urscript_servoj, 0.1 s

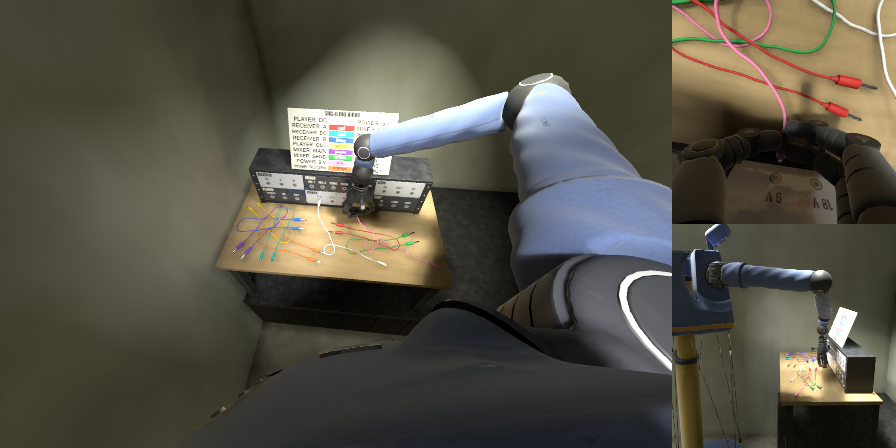R joints 86 48 -116 101 -61 -11 69, 721 -327 56, 5 -3 -100, 30 95 -1, 2, tips 0 -14 159, 15 10 160, -15 11 161. Torso joints 913. Head -19 53. Camera 127 -12 862, 57 -20 -80, -32 -95 1
servoj([1.5037, 0.8296, -2.0235, 1.7564, -1.0662, -0.1863, 1.2104])
rq_move(251)
set_thumb([0.000, -0.014, 0.159])
set_index([0.015, 0.010, 0.160])
set_middle([-0.015, 0.011, 0.161])
set_torso([0.913])
set_head([-0.3300, 0.9246])

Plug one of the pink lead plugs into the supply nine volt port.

servoj([1.4903, 0.8278, -2.0196, 1.7168, -1.0423, -0.1837, 1.1722])
rq_move(255)
set_thumb([0.000, -0.001, 0.151])
set_index([0.015, 0.000, 0.154])
set_middle([-0.015, -0.002, 0.154])
set_head([-0.3282, 0.9233])
